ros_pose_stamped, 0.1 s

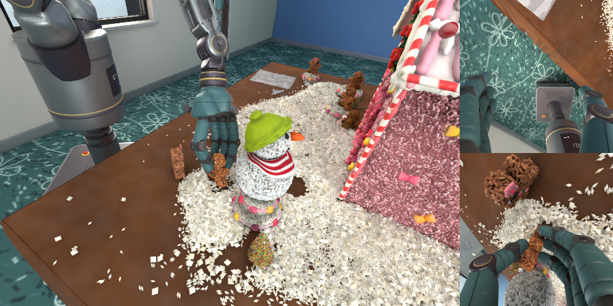R 601 -665 837, -2 -49 -87, 67 64 -37, 32, tips 0 -34 231, 37 16 234, 0 26 237, -37 16 233. L 715 266 1084, 0 0 -100, 0 -100 0, 202, tips 0 120 232, 37 -117 234, 0 -117 234, -37 -117 234. Camera 529 -1197 1307, 17 76 -62, 98 -17 6
right_pose: {position: {x: 0.6014, y: -0.6646, z: 0.8367}, orientation: {x: 0.352, y: 0.902, z: -0.238, w: 0.079}}
right_gripper: {position: 0.0320}
right_thumb: {thumb_x: 0.0000, thumb_y: -0.0342, thumb_z: 0.2314}
right_index: {index_x: 0.0368, index_y: 0.0162, index_z: 0.2335}
right_middle: {middle_x: 0.0000, middle_y: 0.0261, middle_z: 0.2371}
right_ring: {ring_x: -0.0368, ring_y: 0.0159, ring_z: 0.2335}
left_pose: {position: {x: 0.7154, y: 0.2660, z: 1.0838}, orientation: {x: -1.000, y: 0.000, z: 0.001, w: 0.001}}
left_gripper: {position: 0.2017}
left_thumb: {thumb_x: 0.0000, thumb_y: 0.1195, thumb_z: 0.2318}
left_index: {index_x: 0.0368, index_y: -0.1169, index_z: 0.2345}
left_middle: {middle_x: 0.0000, middle_y: -0.1169, middle_z: 0.2345}
left_ring: {ring_x: -0.0368, ring_y: -0.1169, ring_z: 0.2345}

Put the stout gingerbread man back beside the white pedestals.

right_pose: {position: {x: 0.6130, y: -0.6586, z: 0.8374}, orientation: {x: 0.352, y: 0.902, z: -0.239, w: 0.080}}
right_gripper: {position: 0.0170}
right_thumb: {thumb_x: 0.0000, thumb_y: -0.0282, thumb_z: 0.2298}
right_index: {index_x: 0.0369, index_y: 0.0160, index_z: 0.2335}
right_middle: {middle_x: 0.0000, middle_y: 0.0147, middle_z: 0.2334}
right_ring: {ring_x: -0.0369, ring_y: 0.0158, ring_z: 0.2335}
left_pose: {position: {x: 0.7154, y: 0.2660, z: 1.0838}, orientation: {x: -1.000, y: 0.000, z: 0.001, w: 0.000}}
